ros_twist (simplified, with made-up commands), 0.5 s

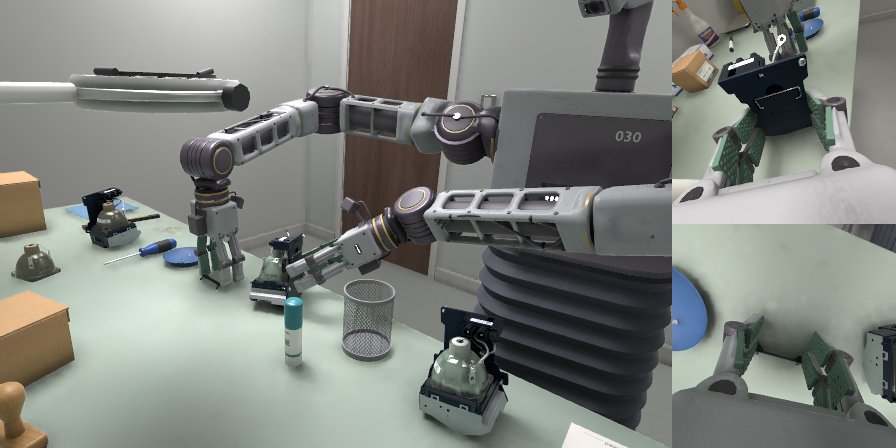R 430 -600 22, -7 1 -100, 14 99 0, 62. L 399 -405 66, 35 -78 -53, -93 -34 -11, 65. Camera 982 40 397, -79 -52 -31, -56 83 3

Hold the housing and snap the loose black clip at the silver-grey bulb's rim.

right_twist: {linear: {x: 0.000, y: 0.003, z: 0.026}, angular: {x: 0.01, y: 0.00, z: -0.01}}
right_gripper: {position: 0.052}
left_twist: {linear: {x: 0.000, y: 0.000, z: 0.000}, angular: {x: 0.00, y: 0.00, z: 0.00}}
left_gripper: {position: 0.055}
